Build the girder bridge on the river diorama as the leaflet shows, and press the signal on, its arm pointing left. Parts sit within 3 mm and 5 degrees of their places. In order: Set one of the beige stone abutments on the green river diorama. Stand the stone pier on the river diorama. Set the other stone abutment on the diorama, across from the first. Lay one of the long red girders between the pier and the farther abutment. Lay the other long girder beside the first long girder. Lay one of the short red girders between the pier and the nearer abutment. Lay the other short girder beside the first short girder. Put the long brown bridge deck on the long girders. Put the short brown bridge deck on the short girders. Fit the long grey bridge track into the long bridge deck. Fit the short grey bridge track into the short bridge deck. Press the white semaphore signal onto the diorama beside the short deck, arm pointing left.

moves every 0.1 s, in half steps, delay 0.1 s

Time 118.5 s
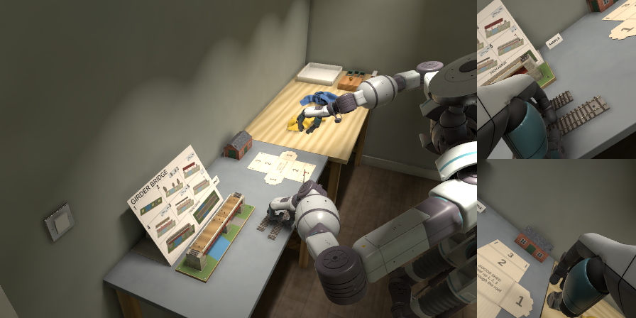C533 R580728667475594523411468534014t521541653i530575654m505575654e726664680 L539770541495600501589505454004t524460633i527426635m509446584e564695413

L500482500
L500480500
L500480500m500499498
L500478500
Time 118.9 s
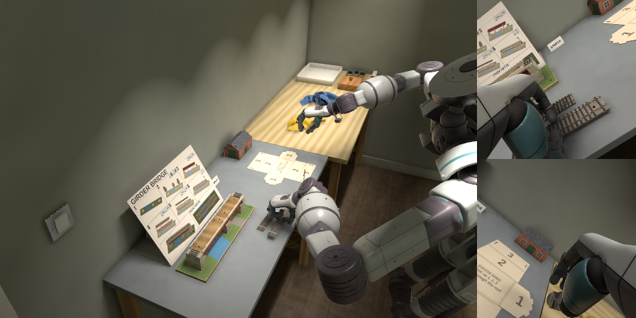C533 R580728667475594523412468534014t521541653i530575654m505575654e726664680 L539767541495600501589505454004t524460633i527426635m509446580e564694413

L500480500
hold
hold
hold
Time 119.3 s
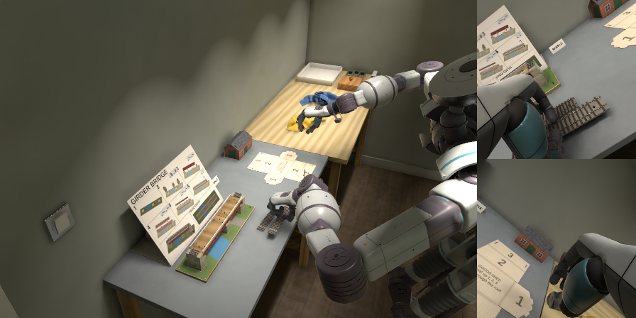C533 R580728667475594523412468534014t521541653i530575654m505575654e726664680 L539764541495600501589505454004t524460633i527426635m509445579e563693412

L493484497e498484498
L482468493e497470492
L458452481
L435450467
L411450457500498498500
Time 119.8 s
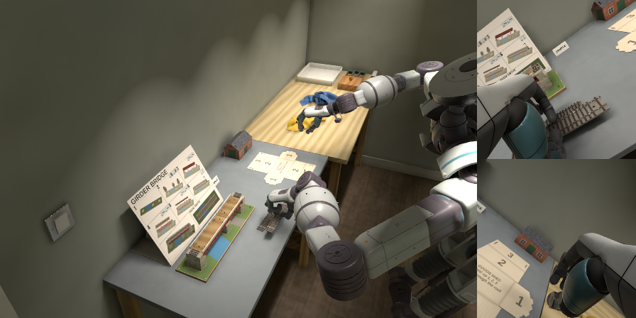C533 R580728667475594523412468534014t521541653i530575654m505575654e726664680 L535759539495600501588505454004t524460633i527426635m509445579e563688411

L400458453e510462466
L396466452502498498500e509466472
L393468450e508470476
L393474450502498498500e505478485
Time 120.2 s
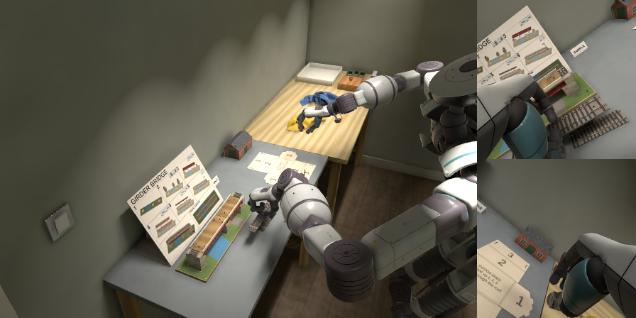C533 R580728667475594523412468534014t521541653i530575654m505575654e726664680 L516750530497600501589504454004t524460633i527426635m509445579e565681404

L393478450500496498500e503482491
L393482448e501484496
L395488450500498500500e498488500
L396492452502498500500e495492507
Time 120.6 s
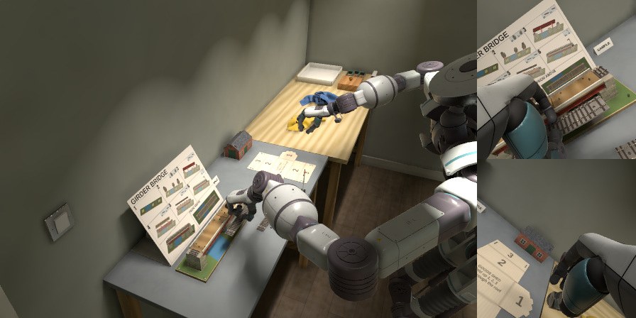C533 R580728667475594523412468534014t521541653i530575654m505575654e726664680 L494745520498600501590502456004t524460633i527426635m509445579e565676402

L402496455e494498511
L418500462500498500500e492498514
L437508469
L456514480
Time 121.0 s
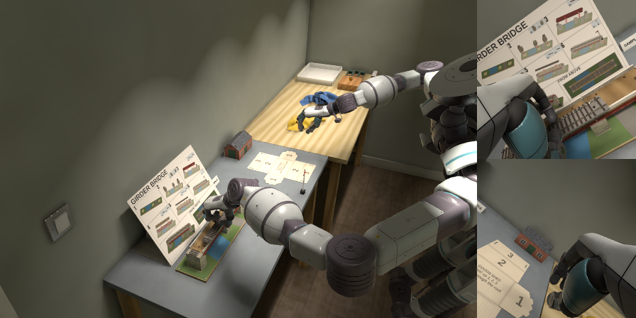C533 R580728667475594523412468534014t521541653i530575654m505575654e726663680 L477744512500600502590501457004t524460633i527426635m509445579e564675404

L471516487
L487512494
hold
hold
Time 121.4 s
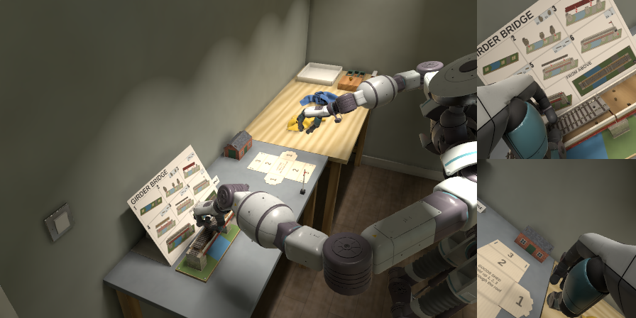C533 R580728667475594523411468534014t521541653i530575654m505575654e726664680 L468747508500600501590501457004t524460633i527426635m509445579e563677406

hold
hold
L500504500
L500508500500498502500
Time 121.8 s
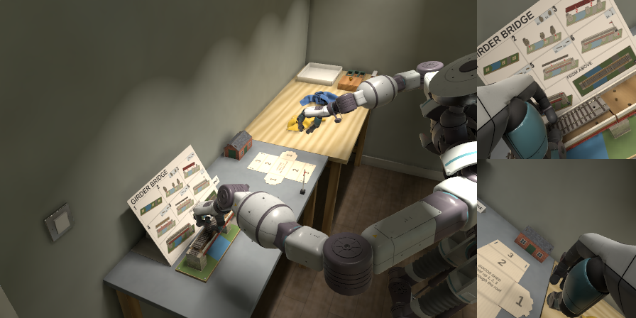C533 R580728667475594523412468534014t521541653i530575654m505575654e726664680 L468747508499600501590501457004t524460633i527426635m509445579e563677406

L500512500
L500512500500500500500
L500512500
L500512500
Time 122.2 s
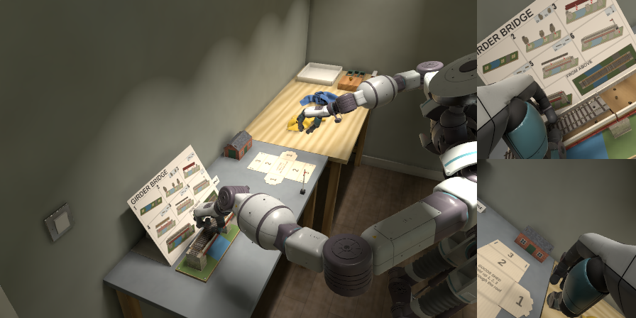C533 R580728667475594523411468534014t521541653i530575654m505575654e726664680 L468749508499600502591502458004t524460633i527426635m509445579e563678406

hold
L500504500
hold
hold
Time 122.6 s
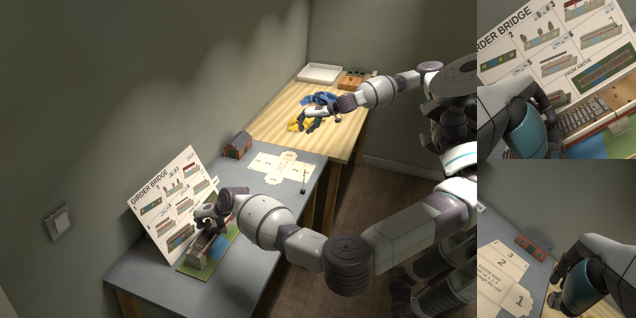C533 R580728667475594523412468534014t521541653i530575654m505575654e726664680 L468750508499600502591502458004t524460633i527426635m509445579e563678406

Lt500496499i500504499
L500502500t500499500i500501500
Lt500501500i500499500
hold
L500500500t500502500i500498500
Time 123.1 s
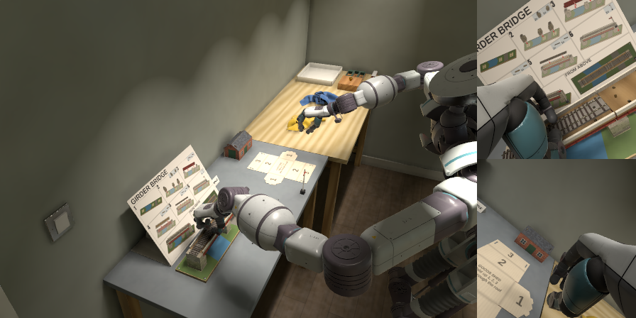C533 R580728667475594523411468534014t521541653i530575654m505575654e726664680 L468750508499600502591502458004t524460633i527426635m509445579e563678406

Lt500503500i500498500
Li499497500
Lt500503500
hold
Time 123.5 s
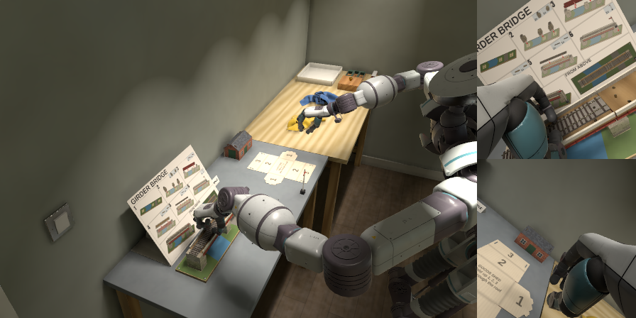C533 R580728667475594523411468534014t521541653i530575654m505575654e726664680 L468750508499600502591502458007t524462632i527424635m509445579e563678406

L500494500i500499500
L500482502i500499500
L516472511500500502500t500500501m500500501
L543476527501500506500t500499500m500501507e506488487
L568488540503502516500m500500507e512498477
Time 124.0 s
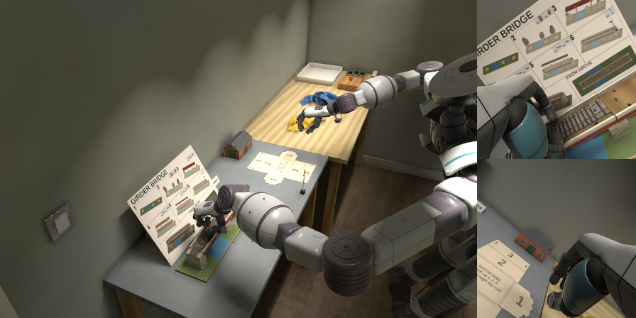C533 R580728667475594523411468534014t521541653i530575654m505575654e726664680 L469747509499600502591502458010t524464633i526422635m509445579e563677406

L578500547505502528500t500499500m500500507
L580508547508502535500m500500507
L579516545511504537500m500501506
L582518548512504532500
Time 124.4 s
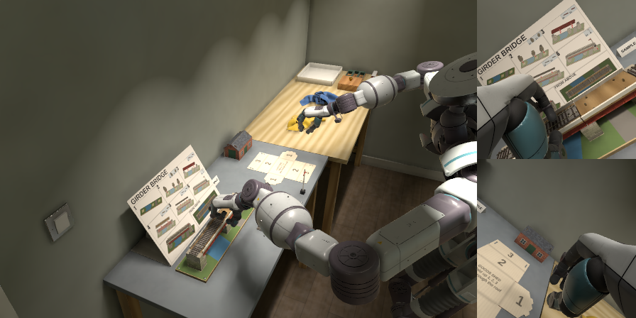C533 R580728667475594522412468534014t521541653i530575654m505575654e726664680 L481746516485599504589515457009t524463633i526422635m509445587e567680400

L589524553510506523500m500500502e515552495
L592526560505506507500e501536514
L589528563498506488500e483514531
L580528561491506473500e472498546
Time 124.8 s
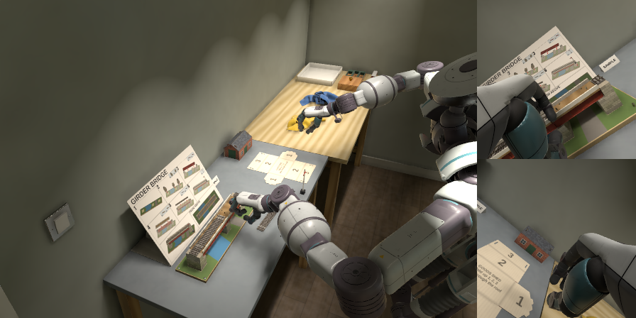C533 R580728667475594523411468534014t521541653i530575654m505575654e726664680 L499749528467593512583535456008t524463633i526421635m509446592e570690399

L569528555488504466500e465486555
L566532551486504466500
L566536549487504472500
L558536542490502479500
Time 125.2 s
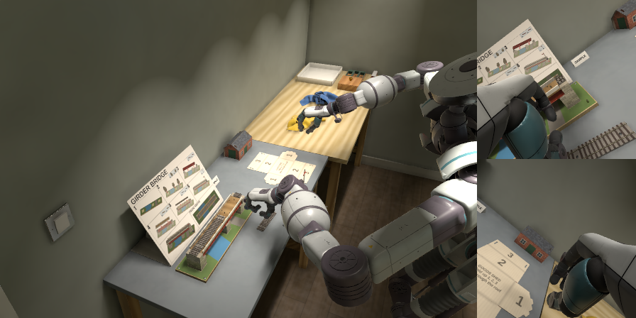C533 R580728667475594523411468534014t521541653i530575654m505575654e726664680 L515756539486599506586515452008t524463633i526421635m509446593e564689409

L540536529
L521526514
L509514504
hold
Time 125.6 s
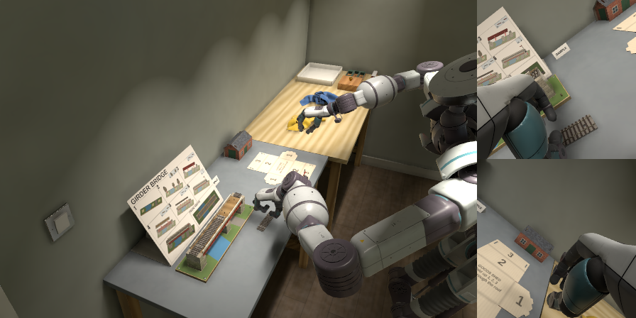C533 R580728667475594523411468534014t521541653i530575654m505575654e726664680 L525763545495600502587505451008t524463633i526421635m509446593e562693416

hold
hold
L498512500e498498500
L498524498
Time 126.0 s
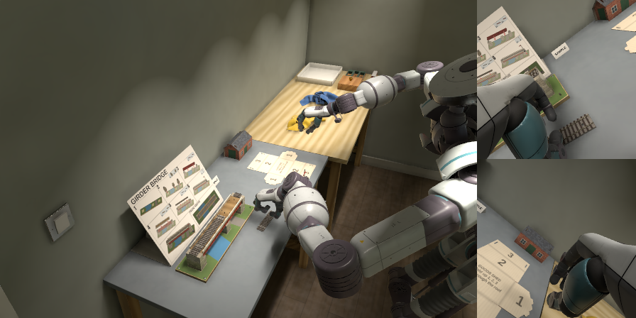C533 R580728667475594523411468534014t521541653i530575654m505575654e726664680 L525763545495600502587505451008t524463633i526421635m509446593e562693416

L498532498
L498530500
L500528500
L502522500500502500500
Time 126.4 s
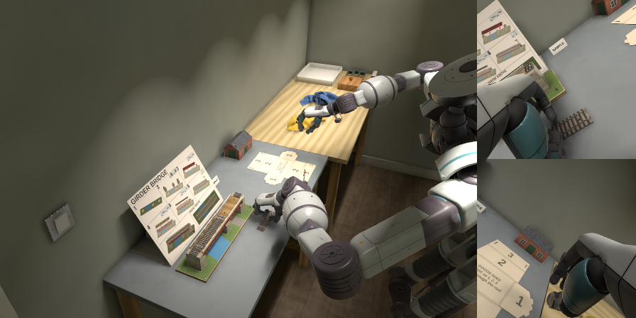C533 R580728667475594523411468534014t521541653i530575654m505575654e726664680 L525769545495600502587505451008t524463633i526421635m509446593e562695417

L500512500
L500504500
Lt500500501i500500501
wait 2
Lt500498500i500503500
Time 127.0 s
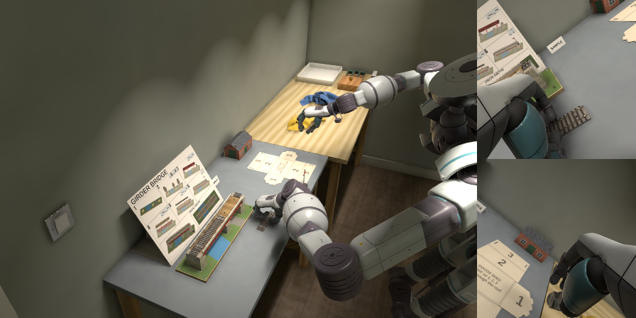C533 R580728667475594523411468534014t521541653i530575654m505575654e726664680 L525771545495600502586505450008t524462633i526422635m509446593e562697417

Lt500496500i500505500
hold
Lt500497500i500504500
Lt500501500i500501500
Lt501498498i501503498m500500498
Lt501495497i501506497m500501496
Lt501493497i501506497
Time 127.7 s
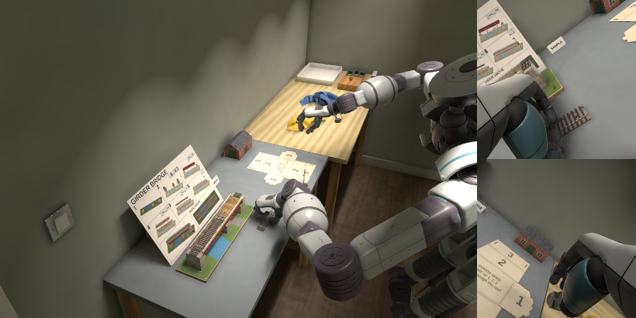C533 R580728667475594523411468534014t521541653i530575654m505575654e726664680 L525771545495600502586505450004t524460633i527426635m509446592e562697417

Li501507497m500500496
L500500500m500500496
L500498500m500500496
L500496500m500500496
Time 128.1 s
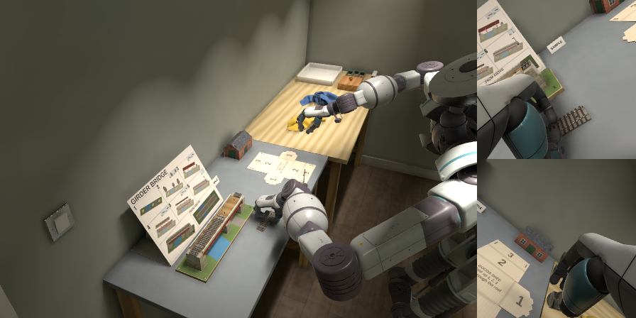C533 R580728667475594523411468534014t521541653i530575654m505575654e726664680 L525771545495600502586505450004t524460633i527426635m509446587e562697417

L500492500
L500488500t501492497m500500496
L500484500
L498480500
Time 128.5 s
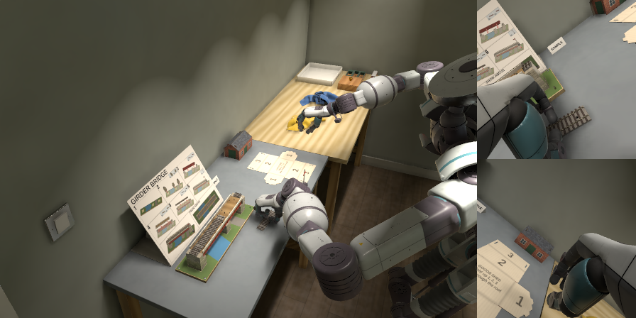C533 R580728667475594523411468534014t521541653i530575654m505575654e726664680 L525770545495600502586505450003t524460633i527426635m509446583e562696417

L498478500m500499498e496482501
L500476500
L502480500
Lm500499499
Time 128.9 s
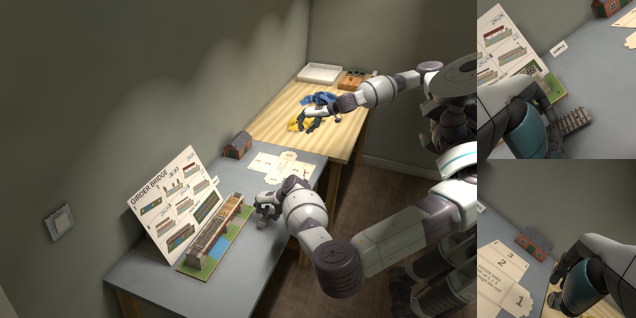C533 R580728667475594523412468534014t521541653i530575654m505575654e726664680 L525765545495600502586505450004t524460633i527426635m509445580e562693416

hold
hold
L494484501
L488464500
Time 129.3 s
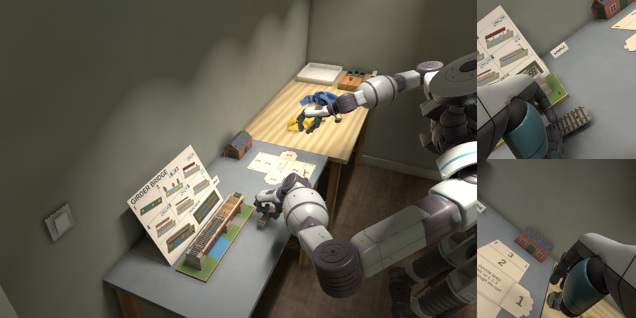C533 R580728667475594523411468534014t521541653i530575654m505575654e726664680 L525764545495600502586505450004t524460633i527426635m509444579e562693416

L464442501500498500500
L441434501500496498500e487456508
L415434501499494496500e483452517
L399442502499492494500e482458524
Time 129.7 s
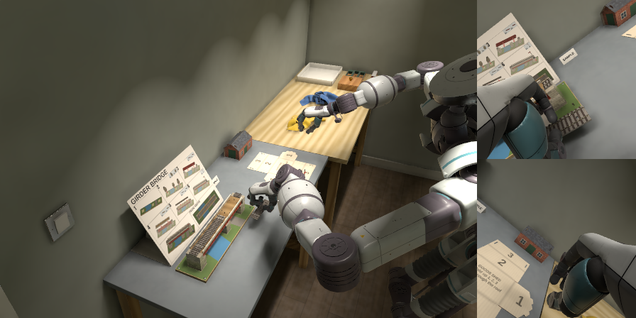C533 R580728667475594523412468534014t521541653i530575654m505575654e726664680 L518754545495600502587505451004t524460633i527426635m509444579e560687417

L392460501499490494500e481474532
L394468501499490496500e484480535
L408484498e488488533
L425494499500496500500
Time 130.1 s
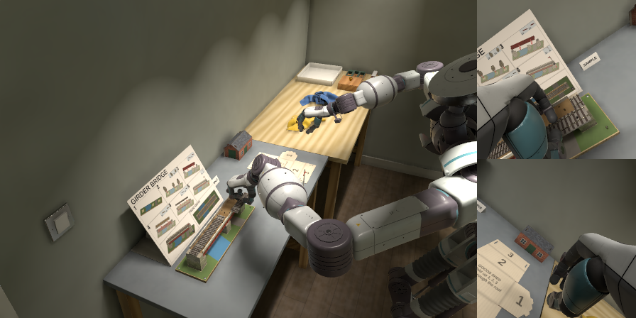C533 R580728667475594523411468534014t521541653i530575654m505575654e726664680 L495745545500600501590500457004t524460633i527426635m509444579e556681423

L449514499
L470520501
L486516501
hold
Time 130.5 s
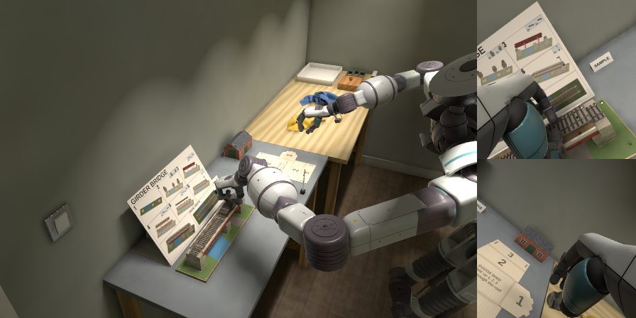C533 R580728667475594523411468534014t521541653i530575654m505575654e726663680 L486747546501600500591500458004t524460633i527426635m509444579e555681428

hold
hold
hold
L502504500500498500500
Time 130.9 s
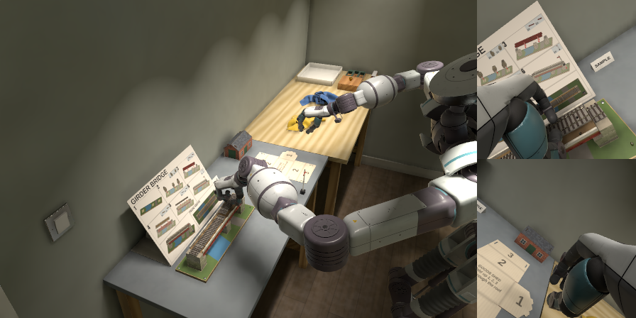C533 R580728667475594523412468534014t521541653i530575654m505575654e726663680 L485747546500600501591500458004t524460633i527426635m509444579e555681428

L502506500
L502510500
L500510500
L500514500
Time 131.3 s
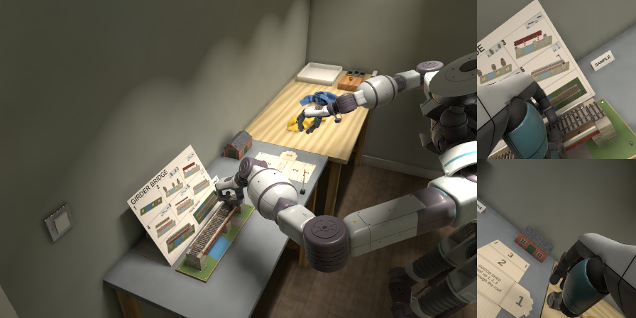C533 R580728667475594523411468534014t521541653i530575654m505575654e726663680 L486748545500600501591500459004t524460633i527426635m509444579e555682428

L498514500
L500510500
hold
hold
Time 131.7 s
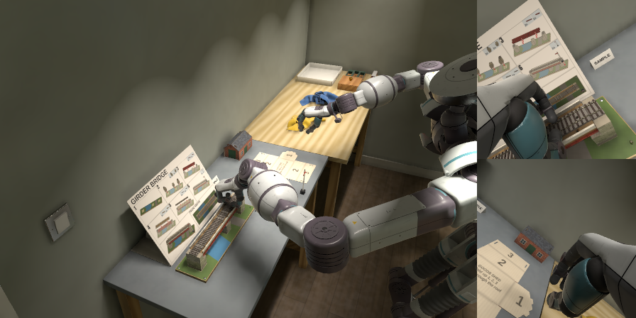C533 R580728667475594523412468534014t521541653i530575654m505575654e726663680 L486750546500600501591500459004t524460633i527426635m509444579e555683428

hold
Lt501496499i501503499
L500502500t500499500i500501500
Lt500501500i500499500
L500500500
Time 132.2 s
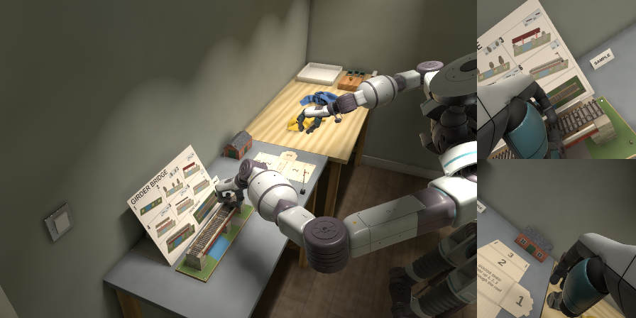C533 R580728667475594523411468534014t521541653i530575654m505575654e726663680 L486750546500600501591500459004t524460633i527426635m509444579e555683428

Lt500502500i500498500
Lt500503500i500498500
Lt500503500i499497500
Lt500503500i499497500
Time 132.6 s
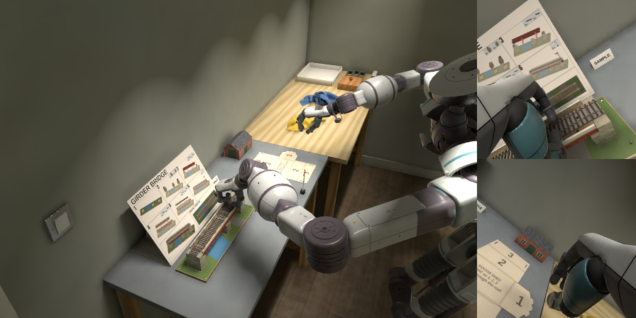C533 R580728667475594523411468534014t521541653i530575654m505575654e726663680 L486750546500600501591500459007t524462633i527424635m509444579e555683428

hold
Rt500498500i499503501 Lt500502501
Rt500487502i499517503m501493495
Rt500468503i496536503m502479471
Rt500456500i494546498m502481453 Li500499501
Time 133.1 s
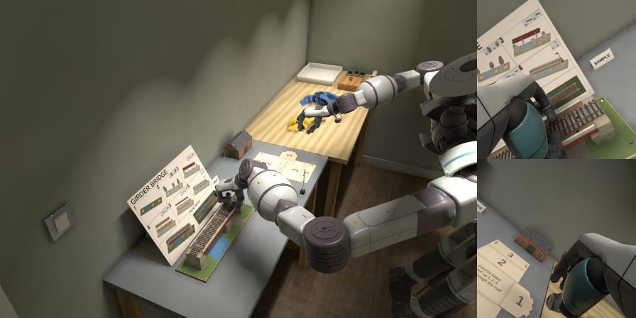C533 R580728667475594523412468534024t521534654i529585657m506571651e726663680 L486750545500600501591500459009t524463633i526422634m509444579e555683428

Rt501458496i493537495m502490452
Rm501498472
Rm501498488
Rt500496499m500500493
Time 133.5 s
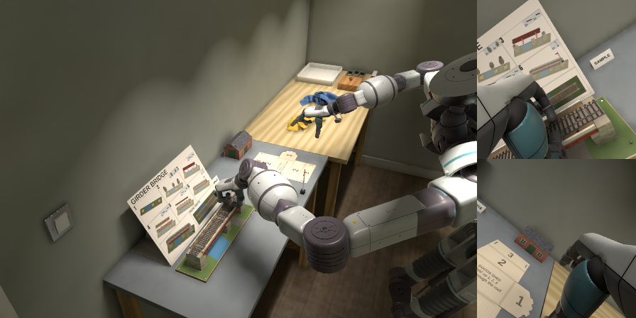C533 R580728667475594523412468534081t522490653i522628653m508555600e726663680 L486750545500600501591500459010t524464633i526422635m509444579e555683428

Li499500500
hold
hold
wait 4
R499502494t500508502i500491502 L501488496i500501500
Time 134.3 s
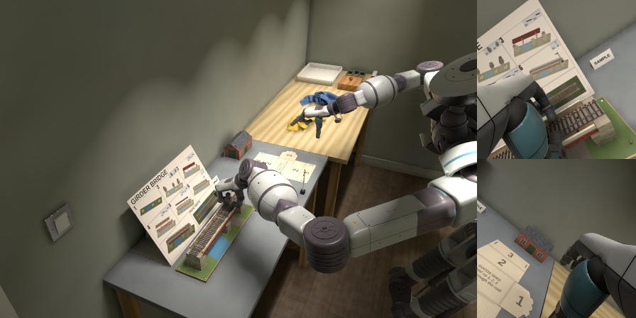C533 R580728667475594523412468534085t522486652i522629653m508555593e726663680 L486750545500600501591500459010t524464633i526422635m509444579e555683428

R499504486t500512502i500488502 L508472488e501480484
R500504476t500514501i500486501 L525458461501500504500t500499500i500499500m500501503
R501506469t500512500i500488500 L543456433501500508500t500498500i500499500m500501507
R499506462498502500500t500510500i500489500 L558458414503500516500m500500507
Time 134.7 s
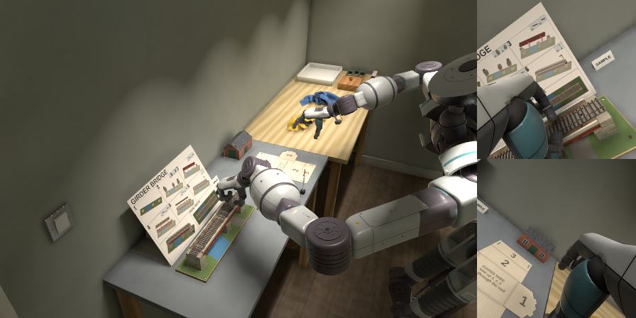C533 R580729664475594522411468534065t522499654i522615655m508555593e725664681 L489744541498600501591502459010t524464633i526422635m509445580e556680424

R499510451494502501500t500510500i500490500 L564460407504500520500m500500508e552486385
R498514442492504501500t500510500i500490500 L566466405504500522500m500500507e560490385
R499518437488504502500t500511500i500489500 L566464405504500522500m500500506e569490386
R498520433488506502500t500510500i500489500 L566470405504500522500e576494391
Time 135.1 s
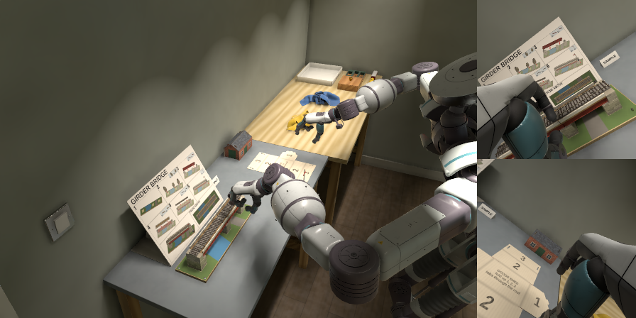C533 R580731653474595519413469537047t522511653i522602655m508555593e721665681 L501736522484599504590516459008t524463633i526422635m509446590e566678401

R498520431490508502500t500510500i500489500 L566470403504500522500e582492394
R497520427494508501500t500509500i501489500 L564476405503500518500e586492401
R497520429496510501500t500509500i501489500 L559480412503500514500e584490414
R496520432493510495500t500510500i501489500 L543488433502500510500
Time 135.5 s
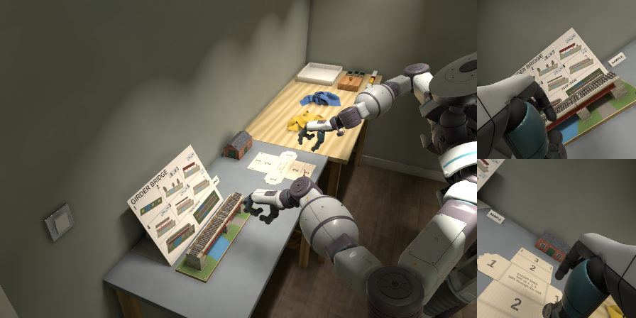C533 R580735639473595514415470543028t522523654i522588655m508555593e713668683 L513730503469595506586531460008t524462633i526422635m509445592e582677380

R496520436488508490500t499510500i500495500 L529498456
R494520446481508487500t500500499 L513504479
R496518454478506490500t500503499i500494499m500500499
R496516458477504494500t500501500i500498500m501500500e476502500
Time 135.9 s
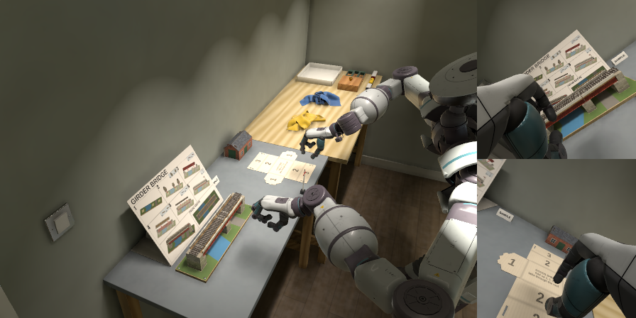C533 R579739626480598506417479551017t521531653i523581655m508555593e700671684 L518729495466594507585534460008t524462633i526422635m509445592e593676370

R499514460476504500500t500504500e488500500
R499514464476504502500t500504500m500500501e494496501
R502518465474502503500t500501500i500499500e502504498
R500516467474502505500t500504499i501495499m500500498e506506497
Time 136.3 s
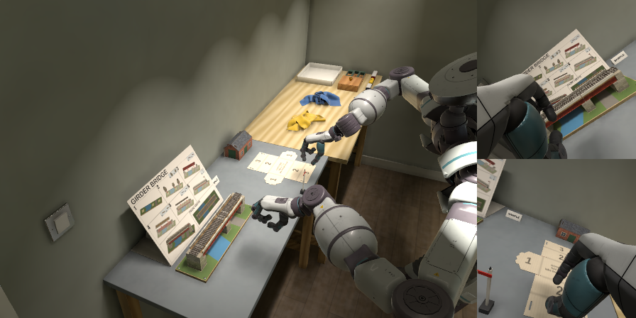C533 R579742618480598491418489556012t521534653i523579655m509555593e697671684 L518729495466594507585533460008t524462633i526422635m509445592e593676370

R500518467474502505500t500502500i500501500m500499500e506504499
R500520465476502504500i500499500m500499500
R499524464478502504500i500503501m500500501
R499524464483502505500i500502500
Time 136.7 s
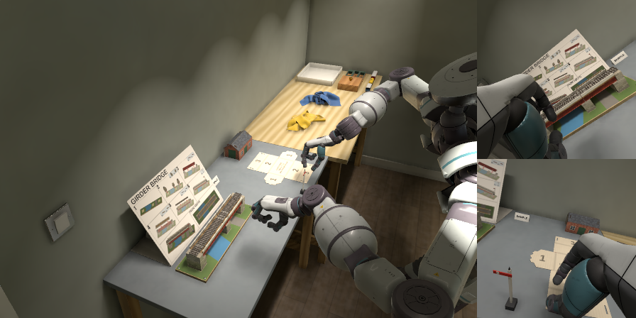C533 R579746610477594474419496559009t522536653i524578655m509554593e697672684 L518729495466594507585533460008t524462633i526422635m509445592e593676370

R500526467486502503500
R500524476
R499520486
R501512494
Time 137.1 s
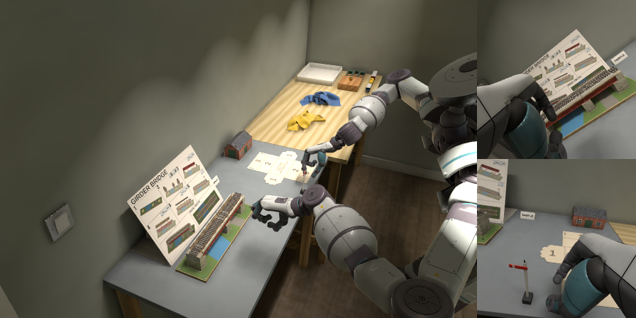C533 R579751603476591467420500560010t522536653i524579655m509554593e695675684 L518729495466594507585533460008t524462633i526422635m509445592e593676370

hold
hold
hold
R492504489
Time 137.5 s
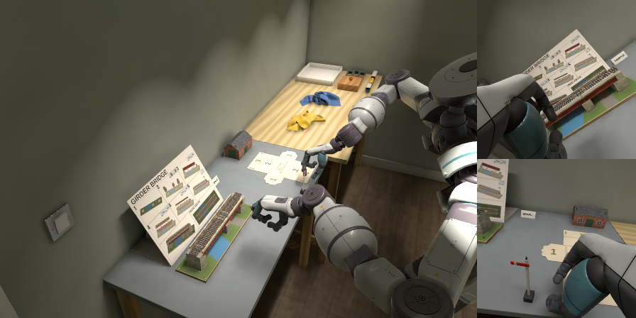C533 R579752603475591468420500560010t522536653i524580655m509554593e694676684 L518729495466594507585533460008t524462633i526422635m509445592e593676370

R482512477
R470522461
R463528454
R468532457
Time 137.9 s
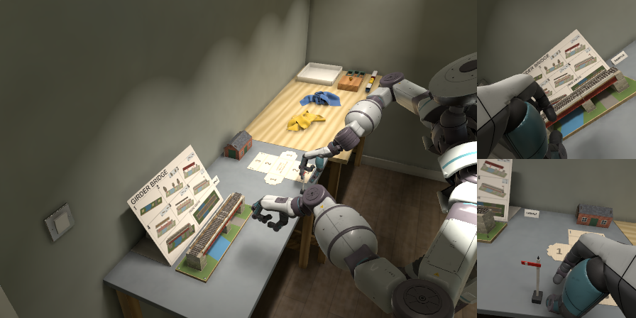C533 R576754599476591467420500560010t522536653i524580655m509554593e687679683 L518729495466594507585533460008t524462633i526422635m509445592e593676370

R476532470e452522492
R489528484e473514495
R497520494500498500500e487506496
R502514500
